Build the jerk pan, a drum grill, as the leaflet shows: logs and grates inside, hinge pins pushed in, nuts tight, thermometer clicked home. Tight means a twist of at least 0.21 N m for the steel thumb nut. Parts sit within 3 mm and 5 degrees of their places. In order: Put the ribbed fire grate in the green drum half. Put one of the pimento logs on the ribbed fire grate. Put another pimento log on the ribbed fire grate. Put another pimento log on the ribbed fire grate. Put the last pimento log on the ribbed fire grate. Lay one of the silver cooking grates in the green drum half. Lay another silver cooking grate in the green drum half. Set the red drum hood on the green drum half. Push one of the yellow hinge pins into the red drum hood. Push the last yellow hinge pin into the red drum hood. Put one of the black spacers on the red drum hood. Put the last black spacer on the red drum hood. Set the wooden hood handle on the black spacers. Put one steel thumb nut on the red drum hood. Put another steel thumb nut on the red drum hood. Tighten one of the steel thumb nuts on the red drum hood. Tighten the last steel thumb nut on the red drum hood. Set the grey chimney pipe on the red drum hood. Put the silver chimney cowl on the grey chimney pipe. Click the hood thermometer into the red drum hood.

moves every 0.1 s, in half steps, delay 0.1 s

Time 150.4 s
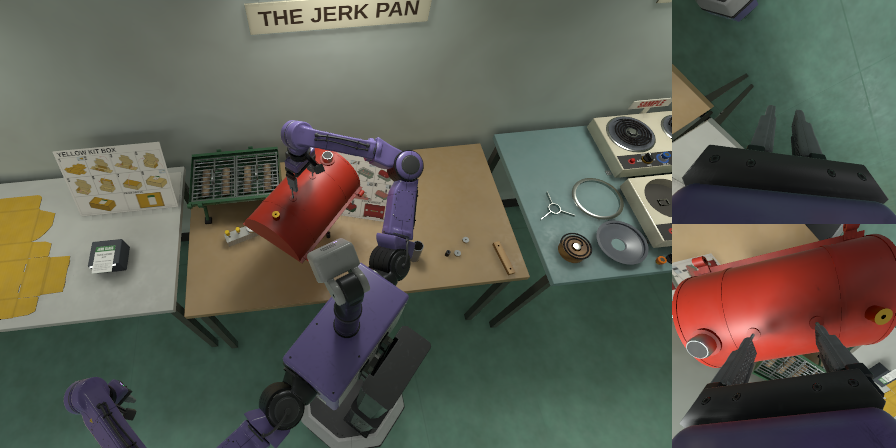C561 R470782446500600500443500418083e550752438 L348826278500600500443500418025e412780225

B510500503
B511500503
B511500504
B511500504
B511500504
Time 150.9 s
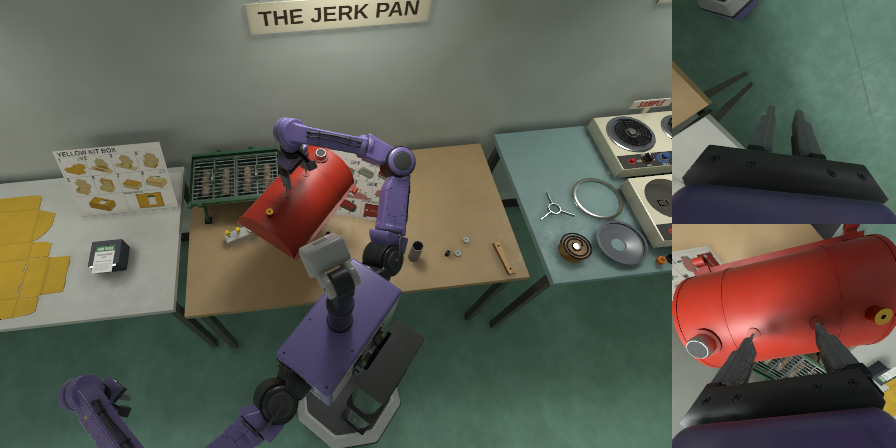C561 R465782449500600500444500417083e545752441 L344826280500600500444500417025e409780227

B511500503
B512500503
B512500503
B512500504
B512500504
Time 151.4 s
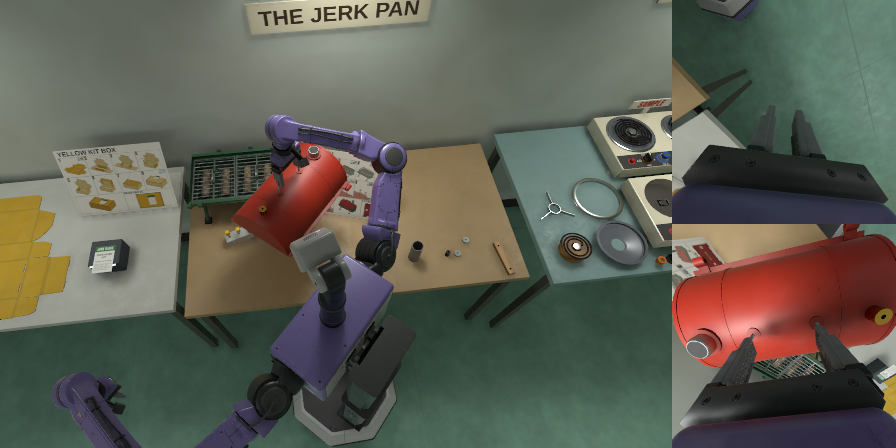C561 R458782452500600500445500416083e538752445 L340826281500600500445500416025e405780229

B512500504
B512500503
B512500503
B512500503
B512500504
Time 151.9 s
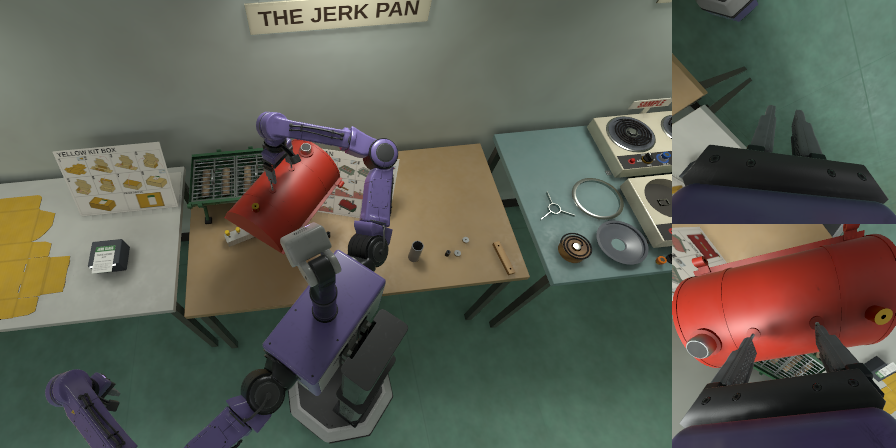C561 R452782455500600500446500416083e532752449 L335826283500600500446500416025e401780231

B511500504
B511500503
B511500503
B511500503
B510500503
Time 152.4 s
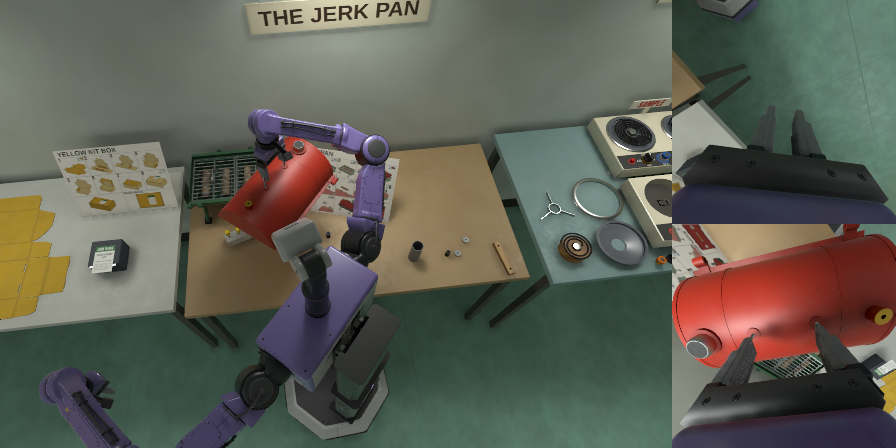C561 R446782457500600500447500415083e526752452 L331826284500600500447500415025e398780233

B510500502
B509500502
B509500502
B508500503
B508500502
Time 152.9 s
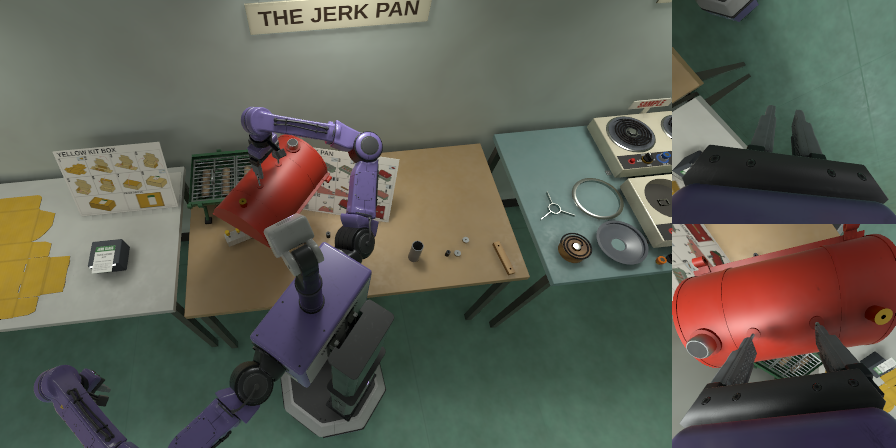C561 R441782460500600500448500415083e521752455 L328826285500600500448500415025e395780235

B508500502
B507500502
B506500502
B506500502
B506500501
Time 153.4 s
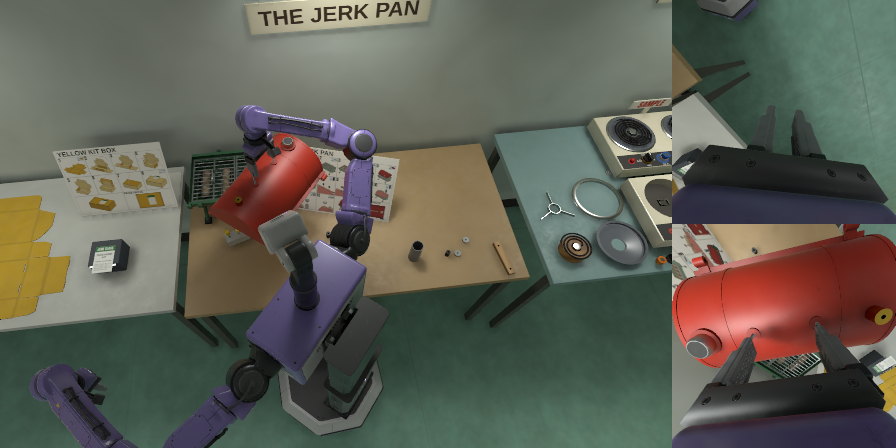C561 R437782461500600500449500414083e517752457 L325826286500600500449500414025e393780236

B505500501
B503500501
B503500500
R504486495
B502500500
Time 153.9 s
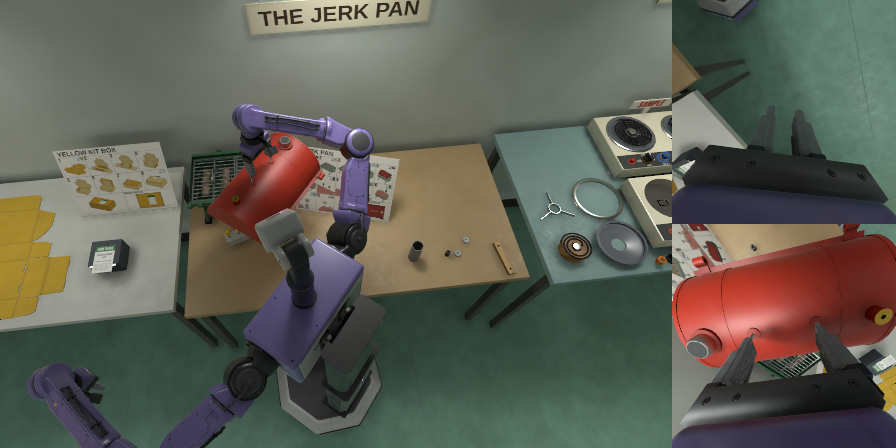C561 R435782462500600500449500414083e515752458 L324826286500600500449500414025e391780237

hold
B503500501
B511500503
B526500507
B542501513
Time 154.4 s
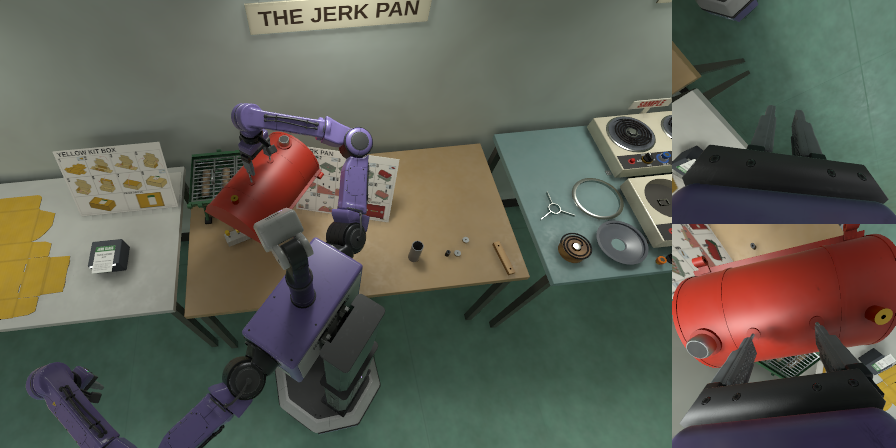C561 R432781463499600500449500414083e511752461 L321825287499600500449500414025e388780239

B554501518
B560501519
B559501516
B552501515
B540501512
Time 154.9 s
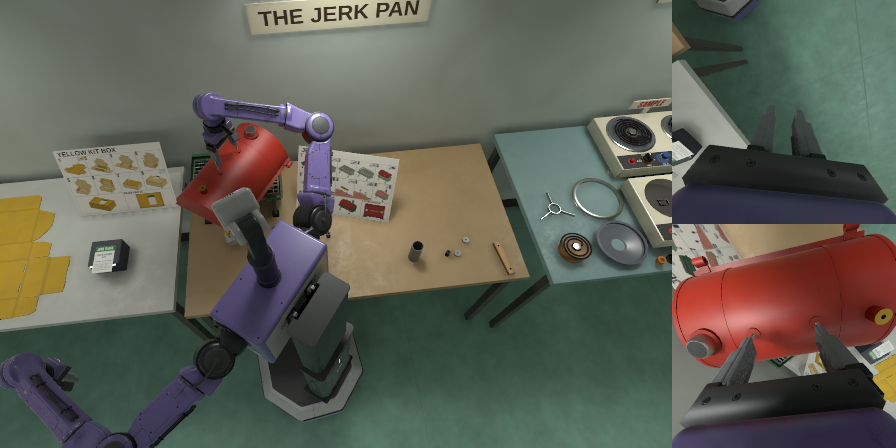C561 R398783476500600499455500411083e480752476 L298827293501600500455500411025e370780248

B524500506
hold
hold
hold
hold
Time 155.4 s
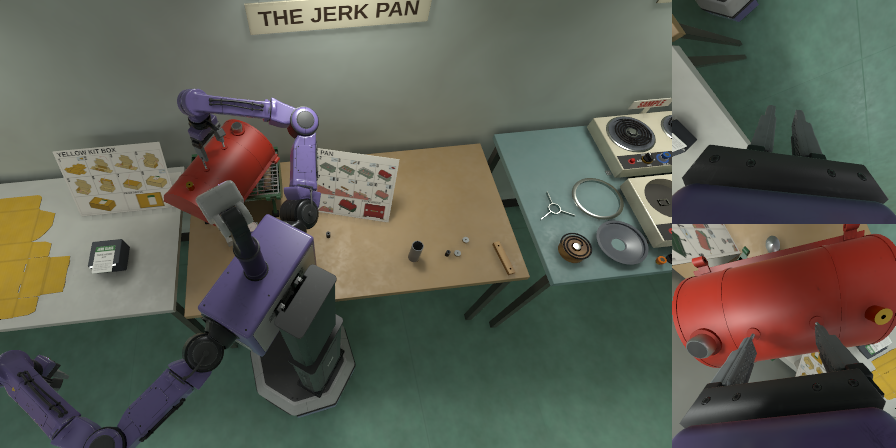C561 R393782477500600500456499410083e473752480 L295826293500600500456500410025e366780249

hold
hold
hold
hold
hold
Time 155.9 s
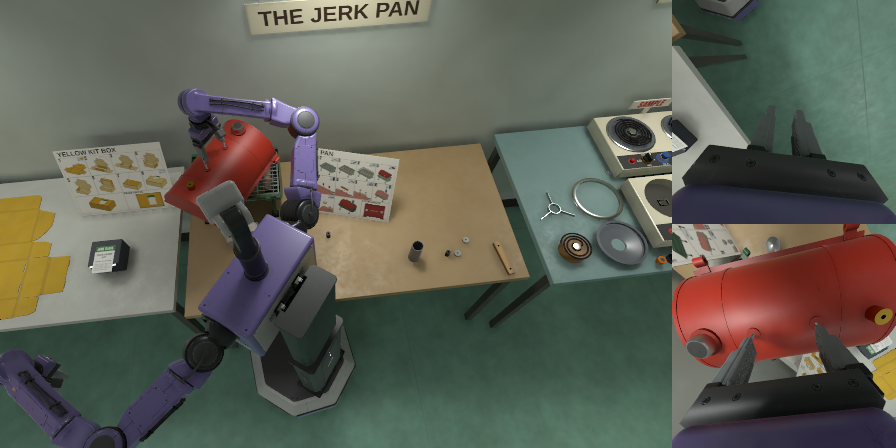C561 R393782477500600500455500410083e473752480 L295826294500600500456500410025e366780250

R504496495
hold
hold
hold
hold
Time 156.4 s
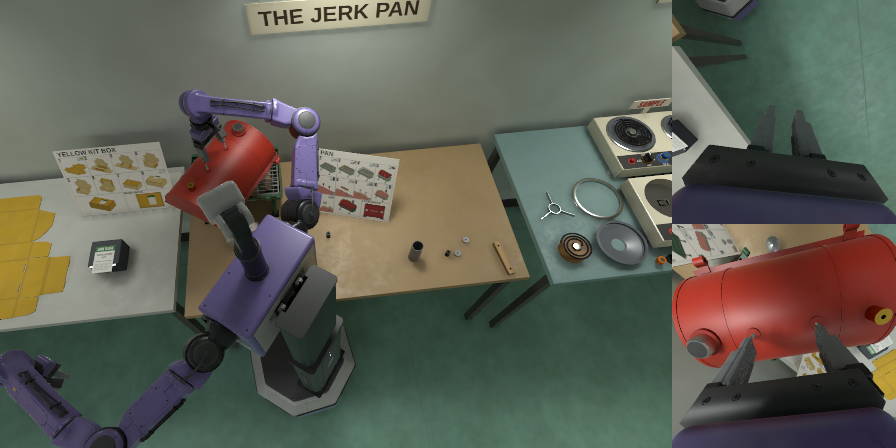C561 R393783477500600500455500411083e474753480 L295826294500600500456500410025e366780250

hold
hold
hold
hold
hold
hold
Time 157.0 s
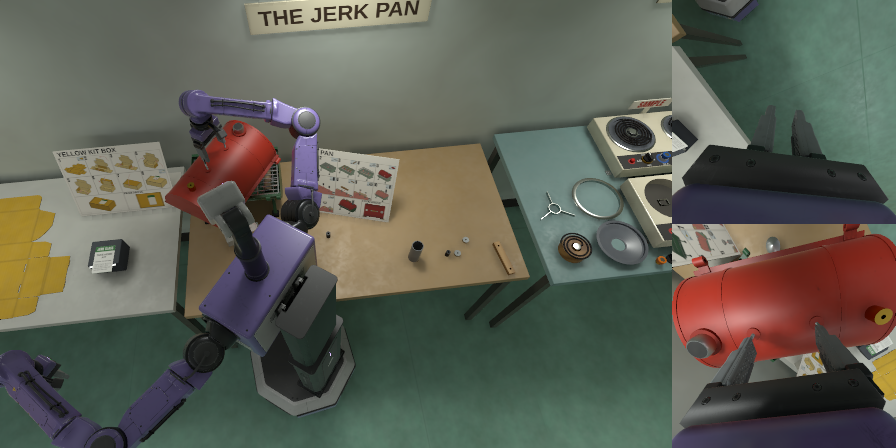C561 R393783477500600500455500410083e473753480 L295826294500600500456500410025e366780250

hold
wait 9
R501492507500506500500
R501498518500516500500
R500508537500528500500
R501514552502540501500
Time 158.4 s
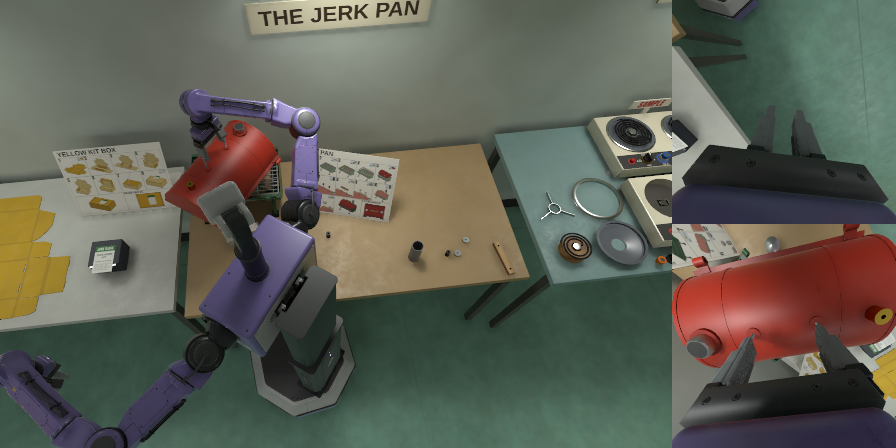C561 R393784480500600499450499414083e474753480 L295826294500600500456500410025e366780250

R500520565502546501500
R501522567503550499500
R499524566501550498500
R500524565501552498500e490510504
R498524564501550498500
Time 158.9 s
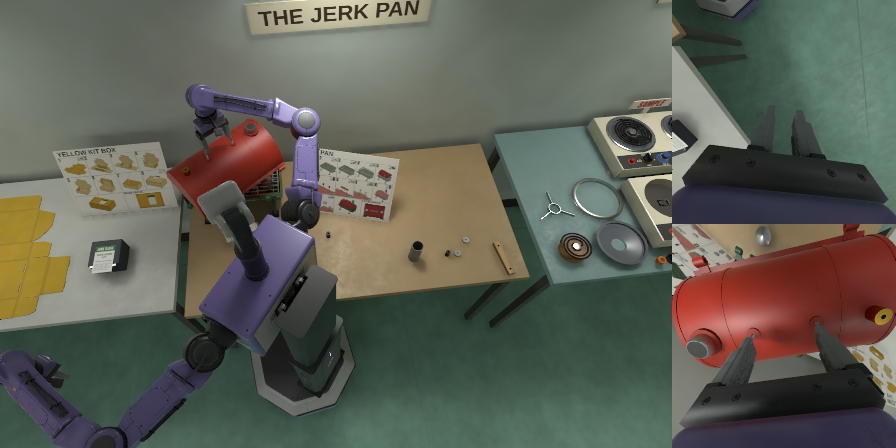C561 R392791493499600500423499436083e474755481 L295826294500600500456500410025e366780250

R501526563501552498500
R500528558501550498500
R502532555501550498500
R501534546503550499500
R502536538501548498500
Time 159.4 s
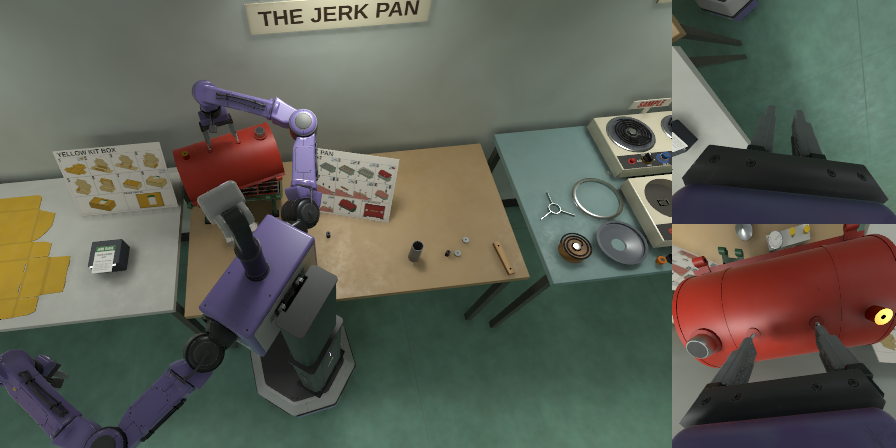C561 R392800506499600500405499468083e472758482 L295826294500600500456500410025e366780250

R501532524501540498500
R501528513501528498500
R501524503501516498500e499512504
R503522497
R502522494
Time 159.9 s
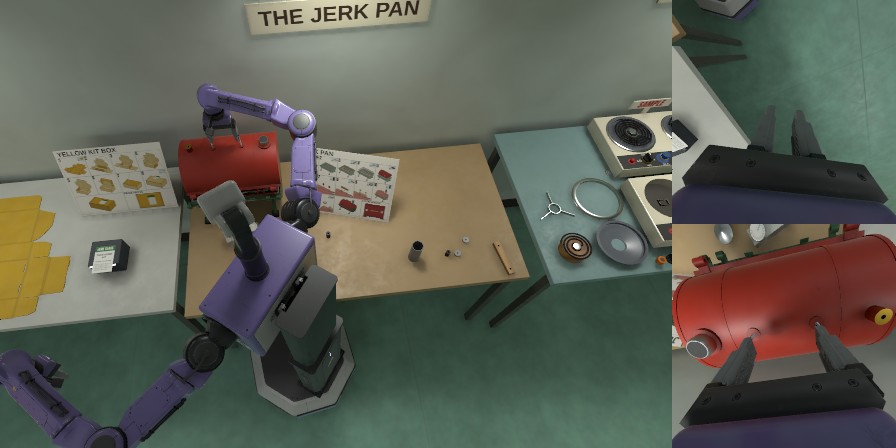C561 R392808510499600501401499489083e472760483 L295826294500600500456500410025e366780250

R502520494
R502510494
hold
hold
hold
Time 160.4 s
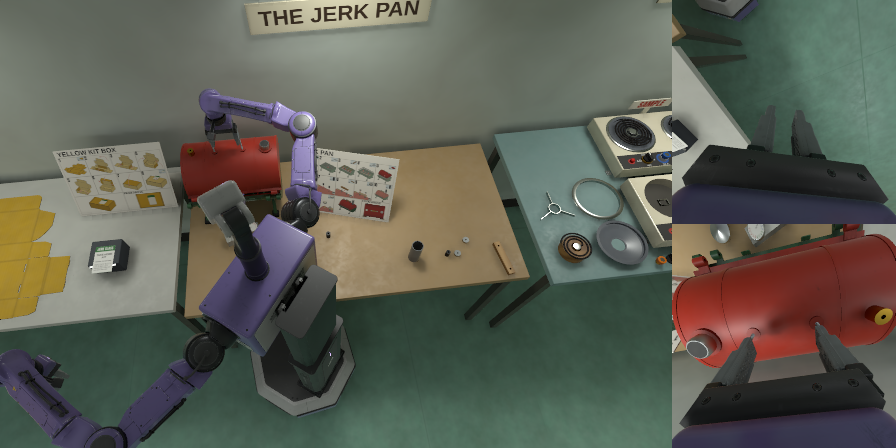C561 R392813510500600500401500488083e472762483 L295826294500600500456500410025e366780250

hold
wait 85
R497492492498500499500
R492496488496500499500
R489502485
R491506485496498499500
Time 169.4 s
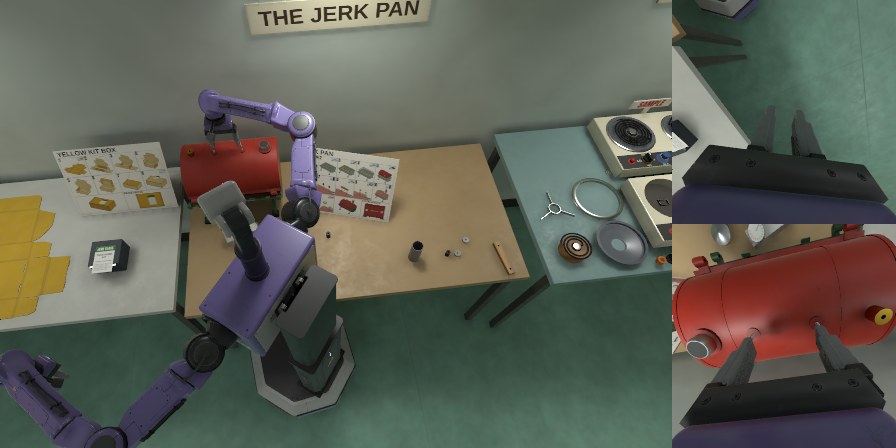C561 R391814509500600498401500488083e471762483 L295826294500600500456500410025e366780250

R496510490
R499512493
R501512496
R504512495
R504508495
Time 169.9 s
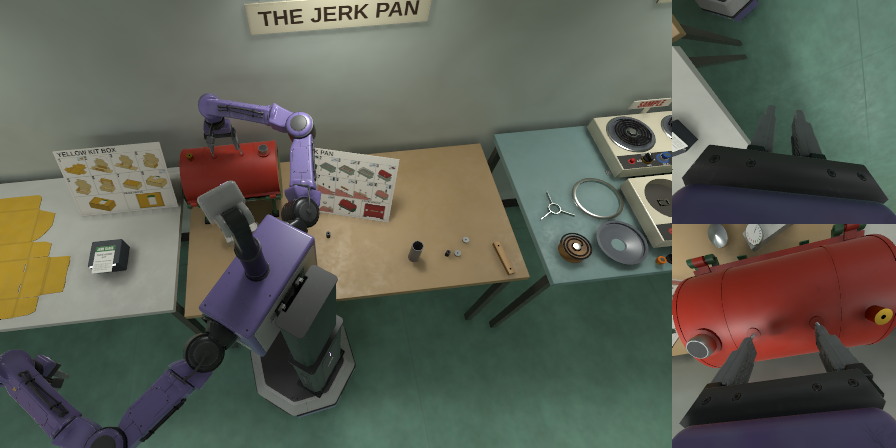C561 R390819509500600497401499487083e470763484 L295826294500600500456500410025e366780250

R507504494
hold
R504496495500500500500
hold
hold
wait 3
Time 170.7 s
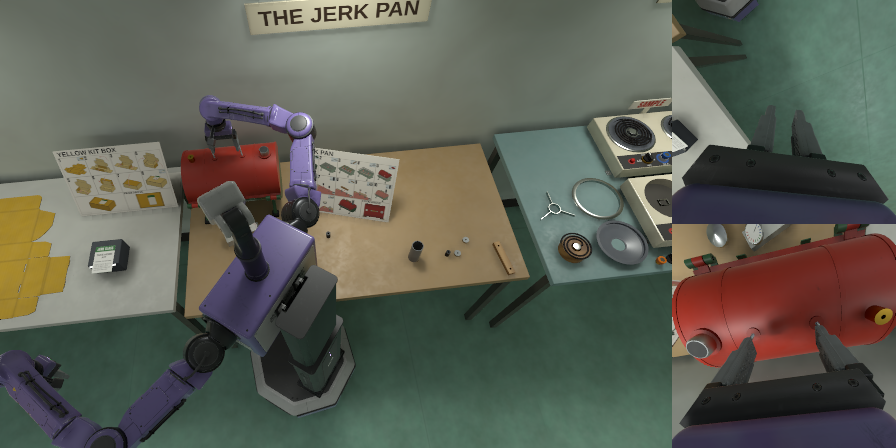C561 R390820509500600497401500488083e470763484 L295826294500600500456500410025e366780250

hold
R502494494500500500490
R502494494500500500490
R503498497500500500487
hold
R501504503
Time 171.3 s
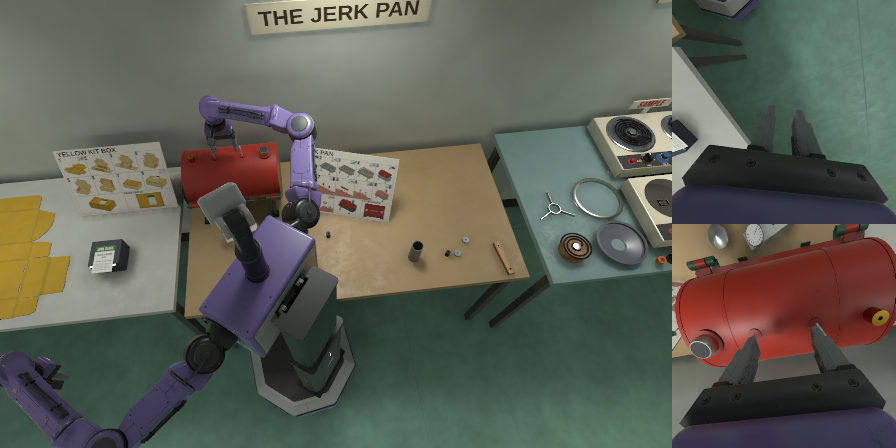C561 R390819508500600498401500488060e470763484 L295826293500600500456500410025e366780250

hold
hold
hold
hold
hold
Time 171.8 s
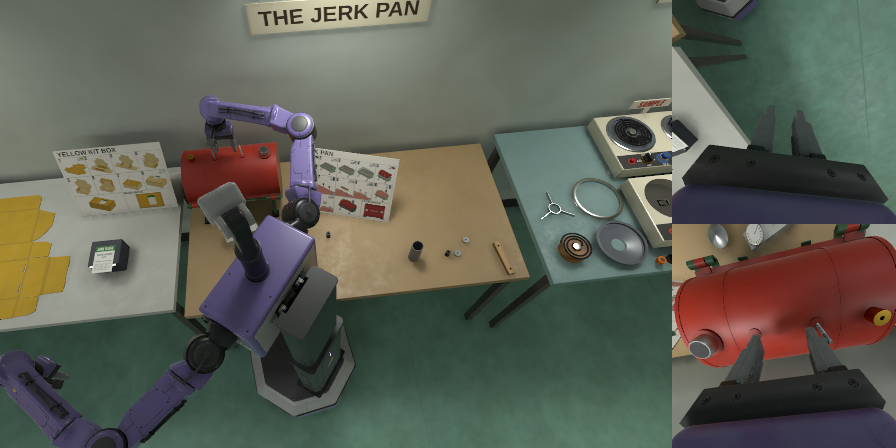C561 R390819508500600497401500488060e470763484 L295826293500600500456500410025e366780250

R500482500
R500462500
R501436498504492501500e500484496
R500426494506484500472e502482494
R501434481512472503500
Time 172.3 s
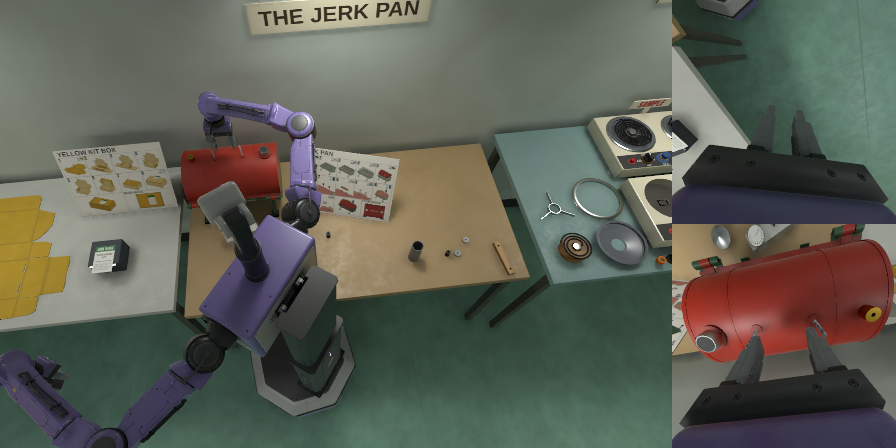C561 R390812508500600499401500485055e471761483 L295826293500600500456500410025e366780250

R502458464514464503500
R502498441517458505500
R502534421517456505500
R502560408519454507500
R502572404518452509500
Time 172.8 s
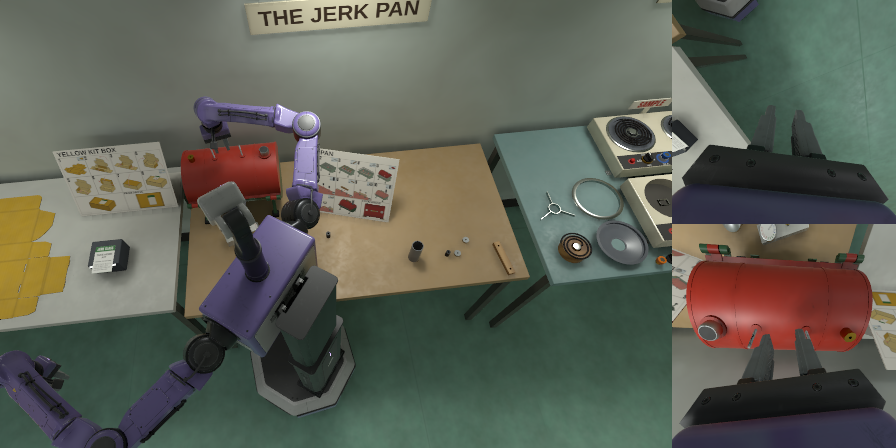C561 R390811496496599510409500459032e476762483 L295826293500600500456500410025e366780250

R501578406517452511500
R501580406515452510500e525542508
R501582408514452512500
R499584407512452513500
R498586409511452515500
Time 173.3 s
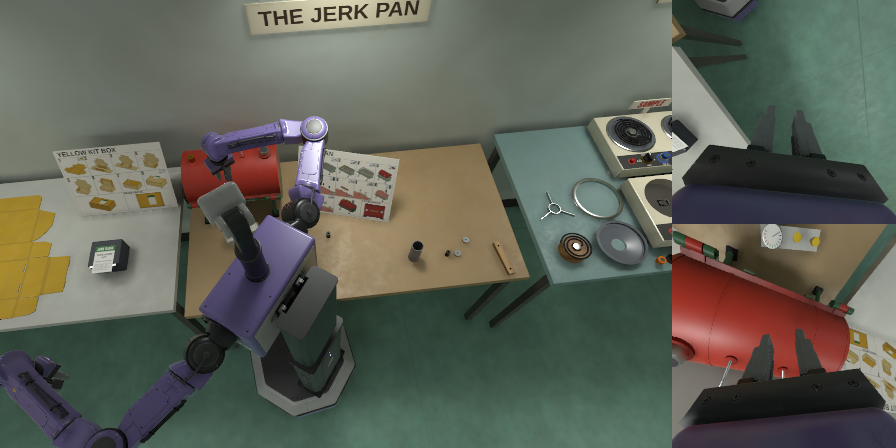C561 R390827478484597518427501431032e481770485 L295826293500600500456500410025e366780250

R500588409511452515500
R499590411510452517500
R501592412510452517500
R498592415508452518500
R498594419508454518500
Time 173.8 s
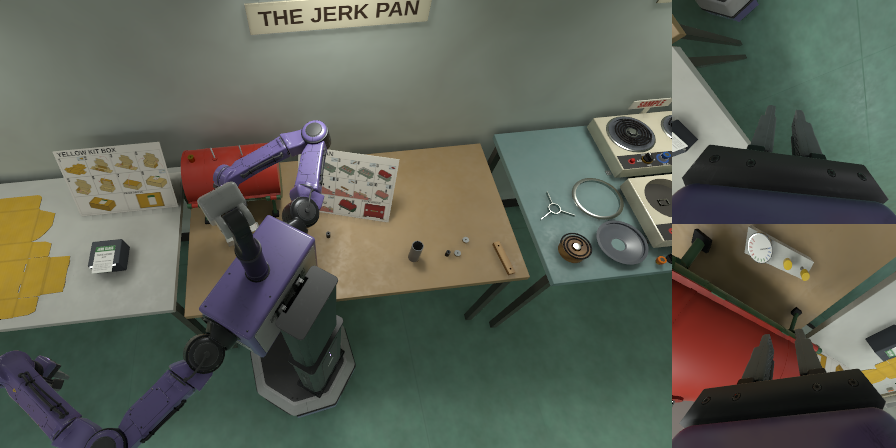C561 R390845460467593518454500411032e482775486 L295826293500600500456500410025e366780250

R497598428507454520500
R498598436505454519500
R499590454504460517500
R500580472501468513500
R501564487501480509500e495528502
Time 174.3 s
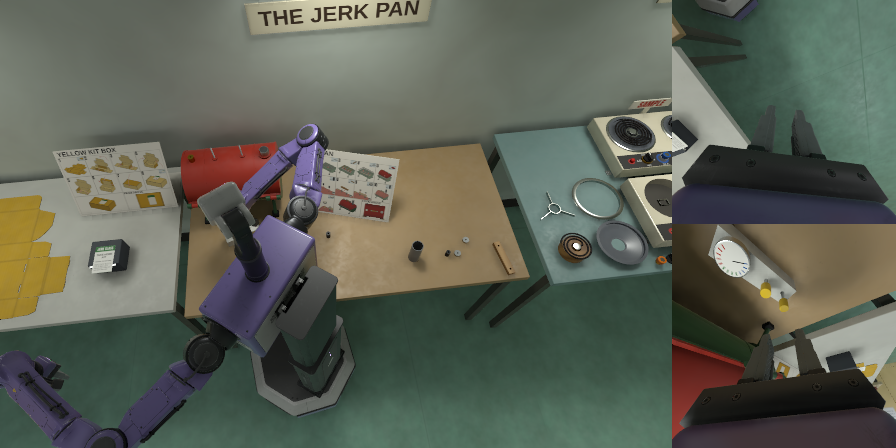C561 R389864448452587509482500402032e478781486 L295826293500600500456500410025e366780250

R501552496
R500532500
hold
hold
hold
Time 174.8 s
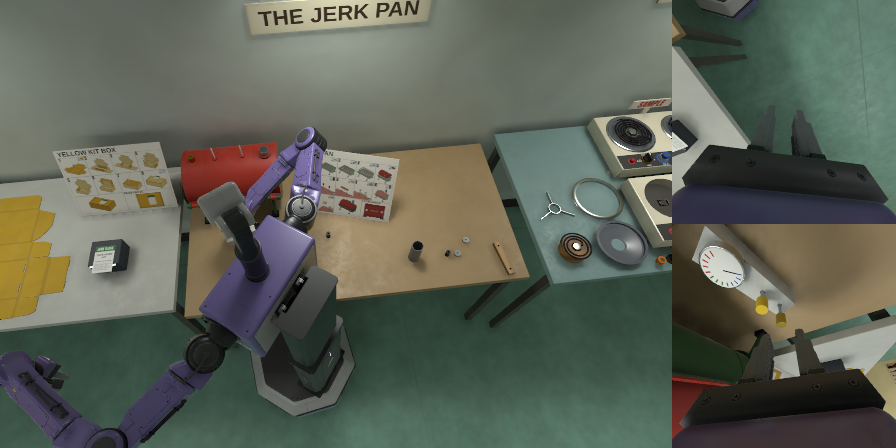C561 R389870448450586507486500401032e477784487 L295826293500600500456500410025e366780250

hold
R491516501
R481534503
R473552504
R469558507
R472552506
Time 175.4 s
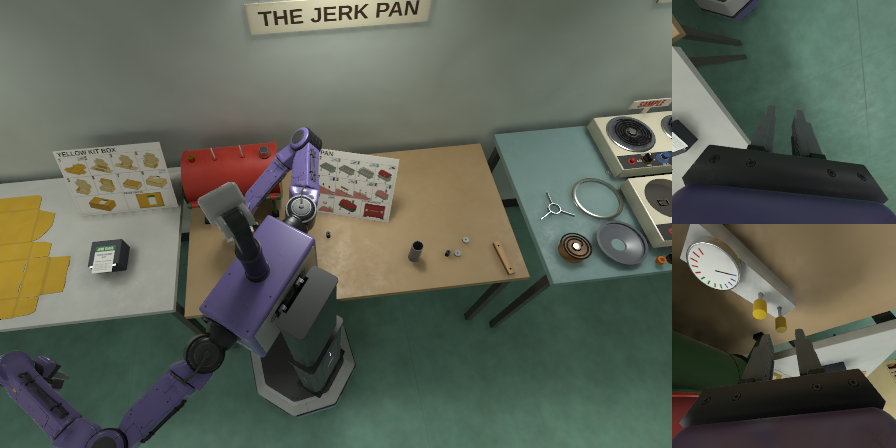C561 R385877448450587507486500401032e470785487 L295826293500600500456500410025e366780250

R477542504
hold
hold
hold
R500500500
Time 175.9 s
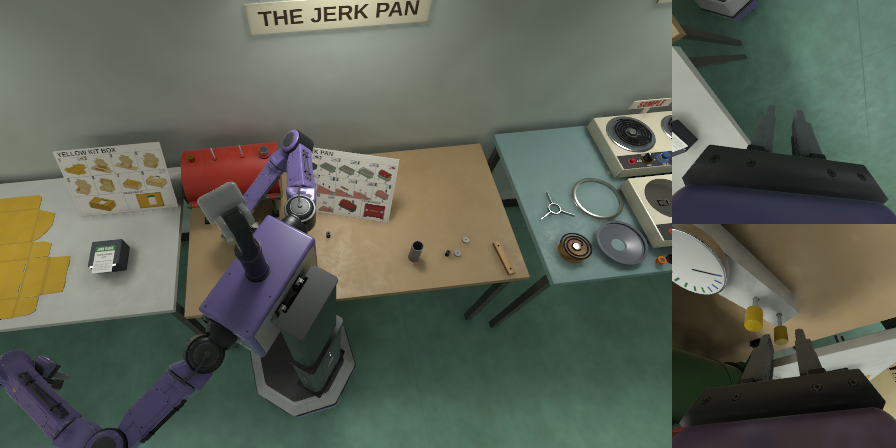C561 R382882449450586507486500401032e465787487 L295826293500600500456500410025e366780250

R500500500500500500468
hold
hold
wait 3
R500482500
R500458500
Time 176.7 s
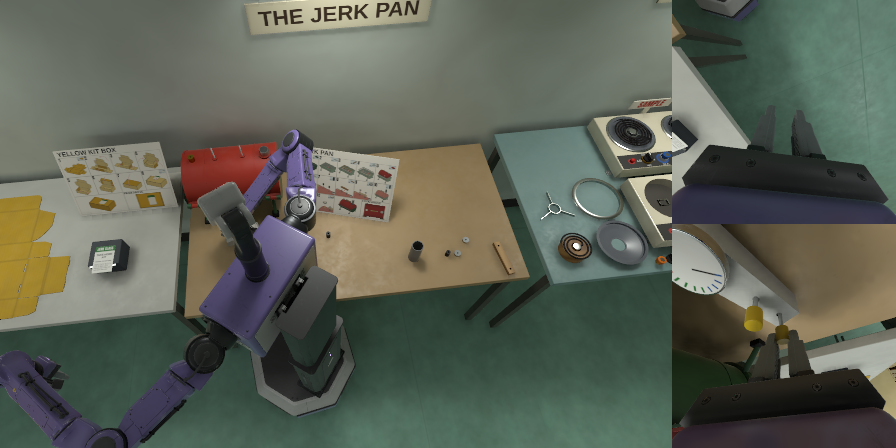C561 R382882449450587507486500401016e465787487 L295826293500600500456500410025e366780250

R501424503501500498500
R501398503500500496500
R506378513499500491500
R510368523499500487500e560454496
R517368543499500482500e571464494
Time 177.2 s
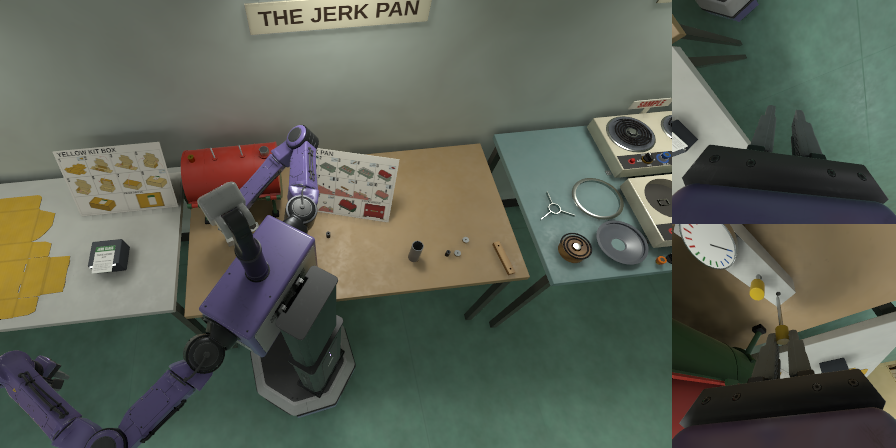C561 R383865450452588507486500401016e473778487 L295826293500600500456500410025e366780250

R524370559497500480500e575478491
R527374571496500479500
R531378579496500479500
R532378582497498480500
R532380586497498480500
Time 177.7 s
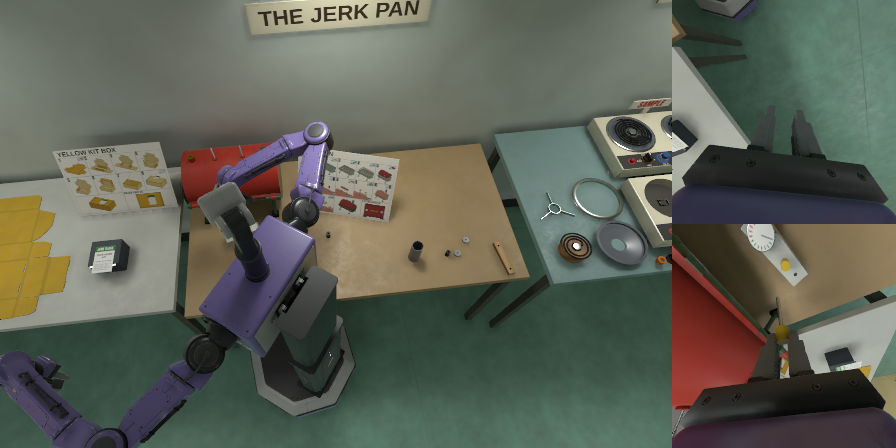C561 R388840462464593505486500401016e487775485 L295826293500600500456500410025e366780250

R532382586497500480500
R534386591497500480500
R540394598497500480500
R547404607497500480500
R555418615498500478500
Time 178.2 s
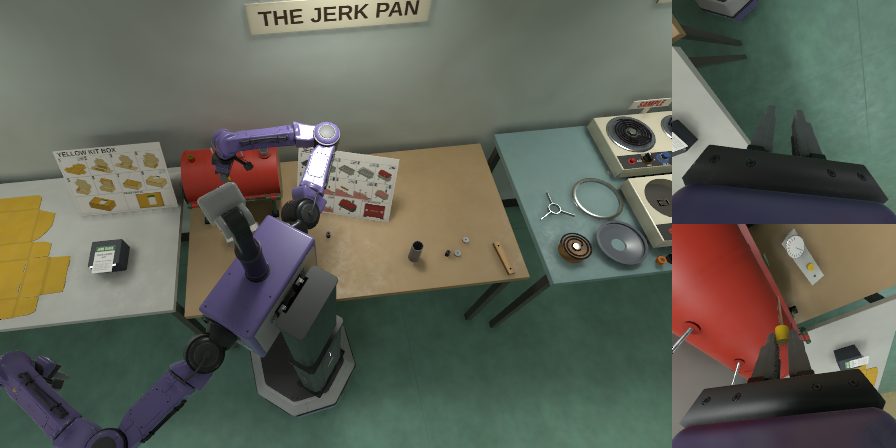C561 R395817480477597503486500401016e491773483 L295826293500600500456500410025e366780250

R564428619498500478500
R572438622498500478500
R576446621497502480500
R581458621499502480500
R579468614499502480500
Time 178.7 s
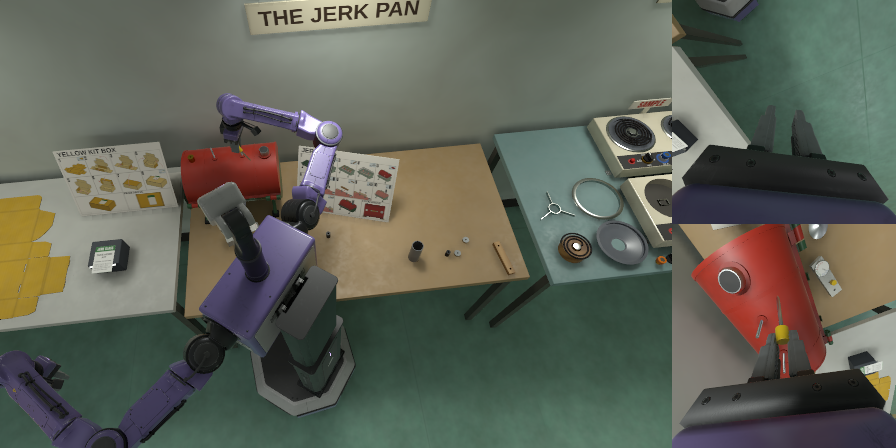C561 R408804503490600500486499401016e492771483 L295826293500600500456500410025e366780250

R570478595500500483500
R553486571501500487500
R532492543501500492500e495502502
hold
hold
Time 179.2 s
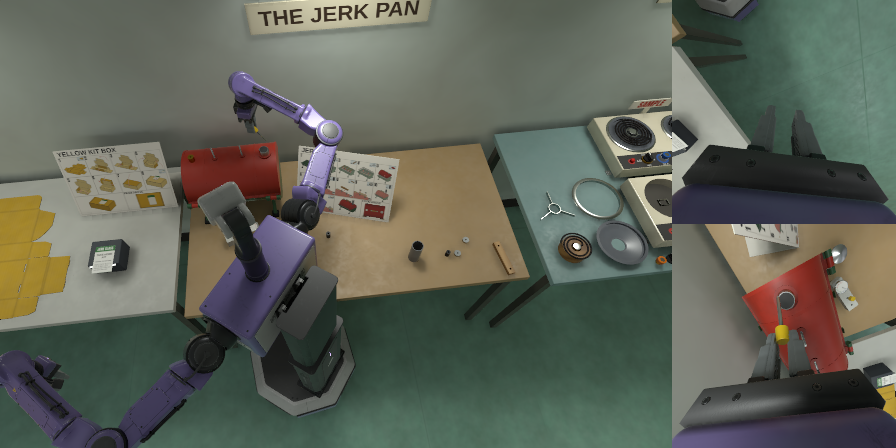C561 R420800518499600500486500401016e492771483 L295826293500600500456500410025e366780250

hold
hold
hold
B500500498
B501500490
B502500479
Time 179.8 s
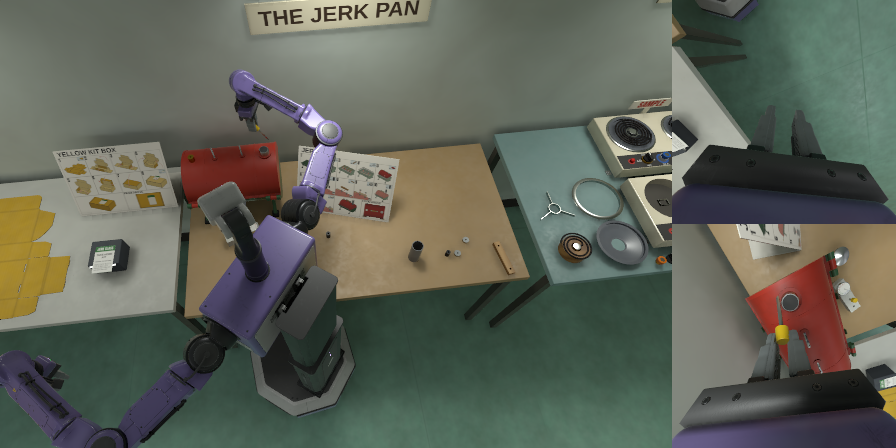C561 R421800519500600500486500401016e492771483 L295826294500600500455500411025e365780250

R502502501 L499500502 B503500467
R503502503 B503500457
L500498504 B504500447
R504500501 L500498504 B504500438
R504500501 B505500430
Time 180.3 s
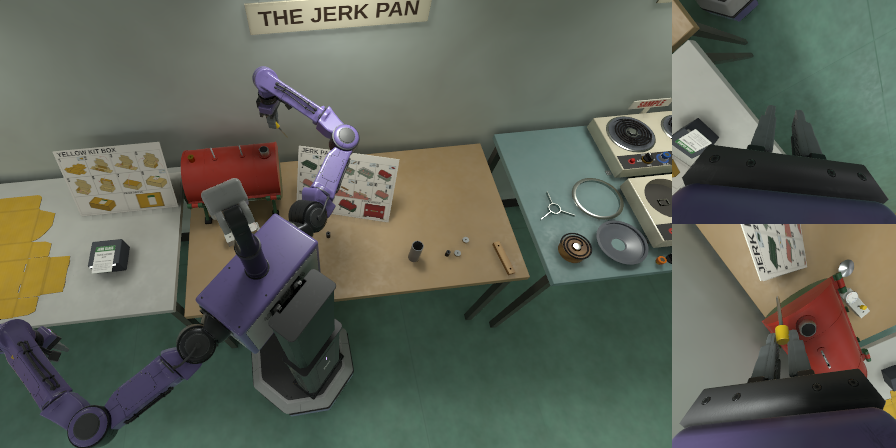C561 R446800524500600500470500405016e511771476 L286826322500600500441500419025e349780267

B505500424
R504500501 L501500503 B506499419
B506499416
R503500499 B507499414
B506499414
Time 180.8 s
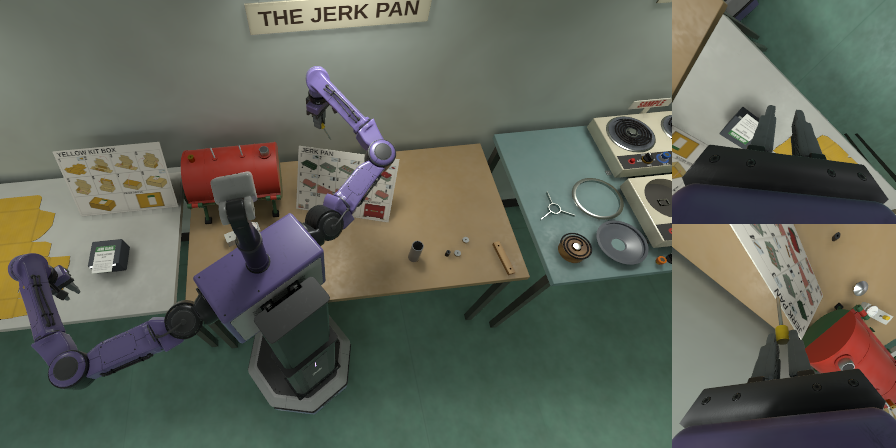C561 R493800522500600500445500417016e541771458 L282826373500600500421500438025e327780302

B506499415
B506499417
B506499422
B505499428
B504499436
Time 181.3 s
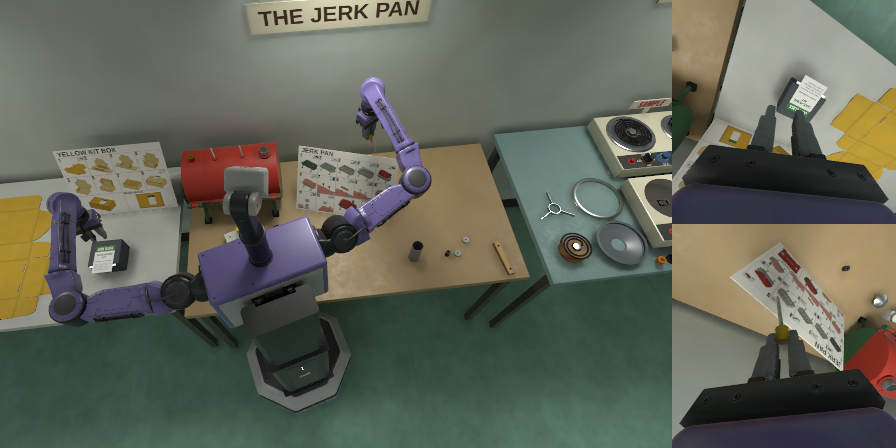C561 R536800507500600500424500435016e565771432 L293826422500600500407500463025e316780342

R498498499 L499500497 B504499443
B503500453
L497500497 B503500463
R497500501 B502500474
L497500497 B501500485
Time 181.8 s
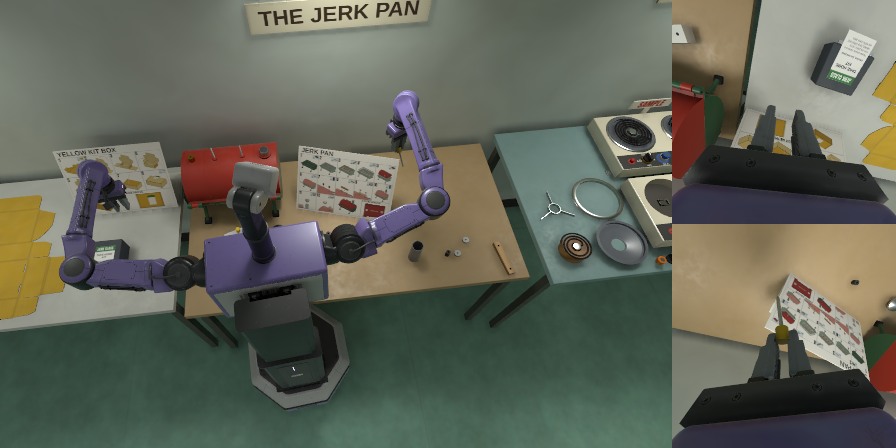C561 R558800493500600500415500448016e575771415 L304826448500600500403500478025e315780365

R495500502 L497500497
hold
hold
hold
hold
